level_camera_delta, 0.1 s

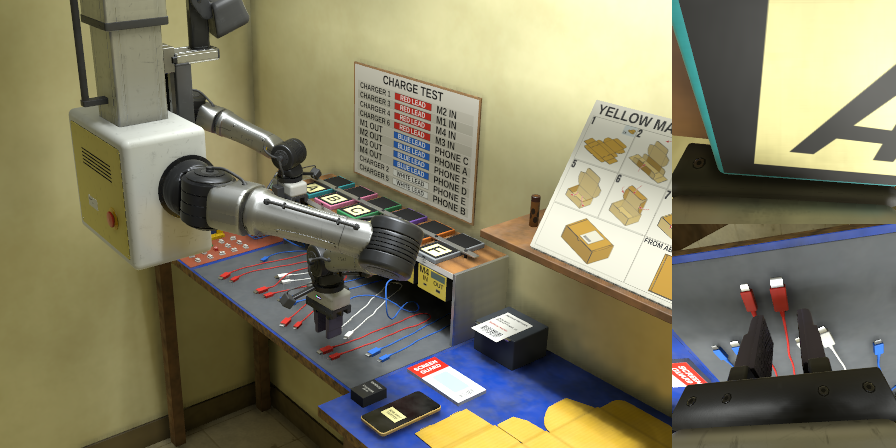R -20 976 1705, 0 100 0, -63 0 77, 27. L -126 905 2192, 0 100 0, 59 0 -81, 15. Camera 1854, 0 39 92, 100 0 0

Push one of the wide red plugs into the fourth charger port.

R507515502501502500500 L501499501500500499485
